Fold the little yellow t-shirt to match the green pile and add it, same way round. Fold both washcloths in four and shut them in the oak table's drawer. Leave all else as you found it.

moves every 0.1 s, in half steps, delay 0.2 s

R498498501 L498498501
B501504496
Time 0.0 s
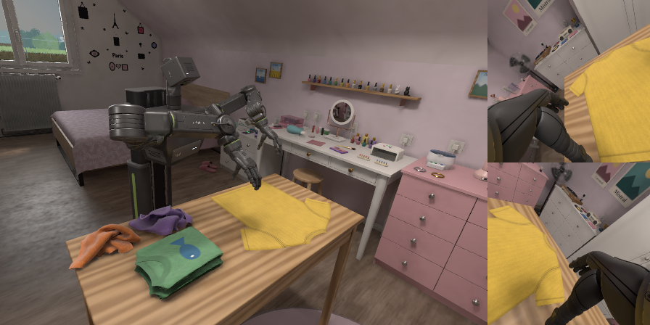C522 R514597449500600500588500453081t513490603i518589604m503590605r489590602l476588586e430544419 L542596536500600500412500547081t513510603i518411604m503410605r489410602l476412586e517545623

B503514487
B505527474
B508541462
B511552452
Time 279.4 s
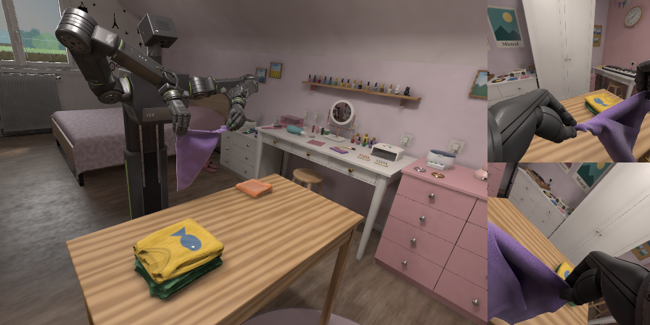C522 R455565476502599490566491426000t510529605i514542605m503542608r489539602l476540592e380489462 L494565511453576455441511580001t507470605i515458605m504456607r489462602l477460592e517530623

hold
hold
hold
hold
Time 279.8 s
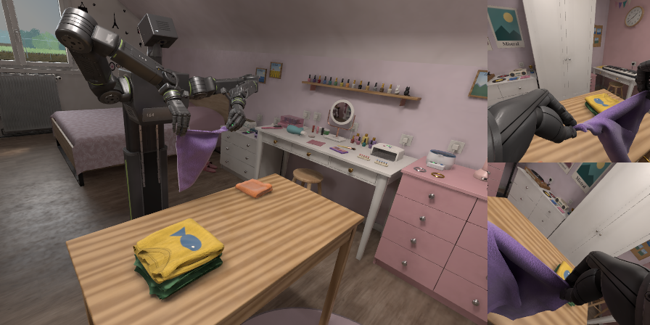C522 R455565476502599490566491426000t510529605i514542605m503542608r489539602l476540592e380489462 L494565511453576455441511580001t507470605i515458605m504456607r489462602l477460592e517530623

R496500499
hold
hold
hold
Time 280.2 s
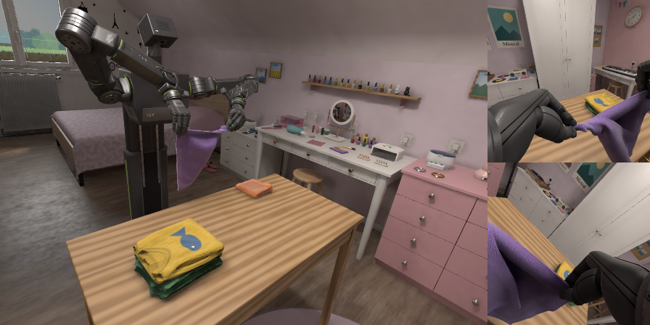C522 R455564476502599490566491426000t510529605i514542605m503542608r489539602l476540592e380489462 L494565511453576455441511580001t507470605i515458605m504456607r489462602l477460592e517530623

hold
hold
hold
hold
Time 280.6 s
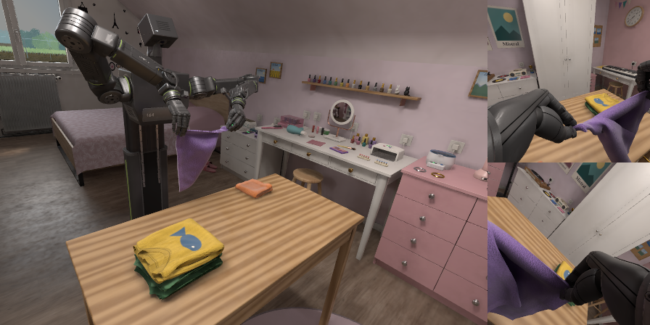C522 R455565476502599490566491426000t510529605i514542605m503542608r489539602l476540592e380489461 L494565511453576455441511580001t507470605i515458605m504456607r489462602l477460592e517530623

hold
hold
hold
hold
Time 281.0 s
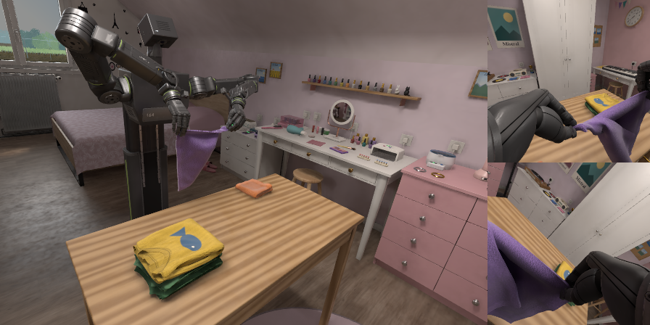C522 R455565476502599490566491426000t510529605i514542605m503542608r489539602l476540592e380489461 L494565511453576455441511580001t507470605i515458605m504456607r489462602l477460592e517530623

hold
hold
hold
hold
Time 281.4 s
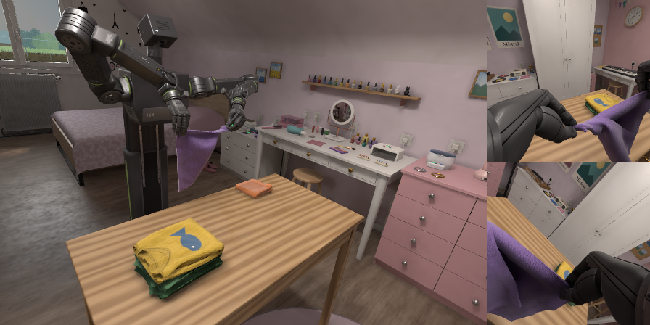C522 R455565476502599490566491426000t510529605i514542605m503542608r489539602l476540592e380489461 L494565511453576455441511580001t507470605i515458605m504456607r489462602l477460592e517530623

R500508500 L502510499
R506520498499500502500 L508524498502500499500
R510530497 L514538496
R515538496 L517544493501500498500
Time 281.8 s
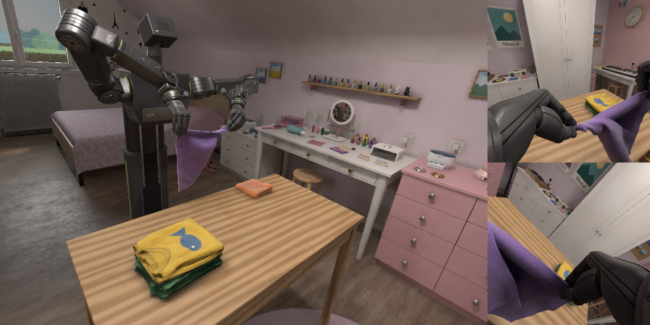C522 R455565476502599490566491426000t510529605i514542605m503542608r489539602l476540592e380489461 L494566511453576455441511580001t507470605i515458605m504456607r489462602l477460592e517530623

R517542495499500502500 L521550492501500498500
R519546495 L524552489503500495500
R523548492497502503500 L527554486
R525550487e548526500 L530554481505500495500
